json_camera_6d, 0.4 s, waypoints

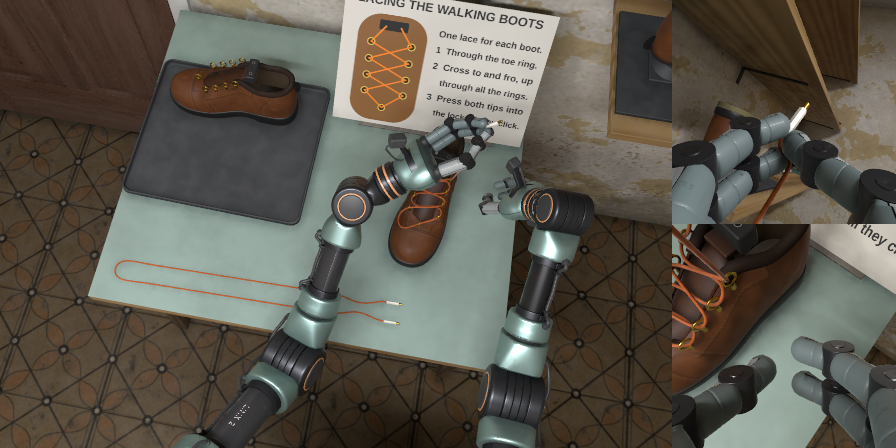R 304 -56 1334, -24 -16 96, 87 -47 14, 9, tips 0 -13 145, 12 13 147, -12 12 146. L 228 -144 1101, 85 -45 -29, 19 75 -63, 0, tips 0 7 145, 12 -5 147, -12 -4 146. Base. Camera 2144, 1 -36 -93
{"right": {"position": [0.304, -0.056, 1.334], "rotation": [-0.424, -0.871, -0.247, 0.874, -0.466, 0.141], "gripper": 0.009, "thumb": [0.000, -0.013, 0.145], "index": [0.012, 0.013, 0.147], "middle": [-0.012, 0.012, 0.146]}, "left": {"position": [0.228, -0.144, 1.101], "rotation": [-0.499, -0.483, -0.720, 0.186, 0.752, -0.633], "gripper": 0.000, "thumb": [0.000, 0.007, 0.145], "index": [0.012, -0.005, 0.147], "middle": [-0.012, -0.004, 0.146]}, "base": [0.000, 0.000, 0.000]}

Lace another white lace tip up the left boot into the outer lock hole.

{"right": {"position": [0.302, -0.056, 1.334], "rotation": [-0.425, -0.871, -0.248, 0.874, -0.466, 0.141], "gripper": 0.008, "thumb": [0.000, -0.013, 0.145], "index": [0.012, 0.013, 0.147], "middle": [-0.012, 0.012, 0.146]}, "left": {"position": [0.226, -0.144, 1.101], "rotation": [-0.496, -0.483, -0.722, 0.184, 0.754, -0.631], "gripper": 0.000, "thumb": [0.000, 0.002, 0.143], "index": [0.012, 0.000, 0.145], "middle": [-0.012, -0.001, 0.145]}, "base": [0.002, -0.027, 0.000]}
